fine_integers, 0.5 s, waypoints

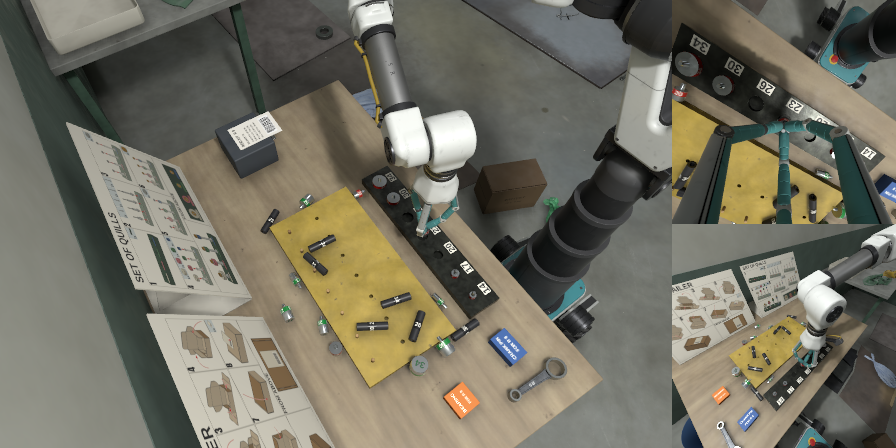R 351 -186 64, 0 0 -100, 0 100 0, 3, tips 0 -8 200, 6 3 199, -7 4 199. Base. Camera 765 130 946, -25 -43 -87, -82 57 -4
35117,-18610,6445,-46,-31386,28,331,0,-836,19965,646,345,19924,-732,427,19940,0,0,0

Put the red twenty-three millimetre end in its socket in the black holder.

35142,-18468,5827,-41,-31408,295,0,0,-122,19743,-51,-200,19639,41,-120,19584,2,37,4
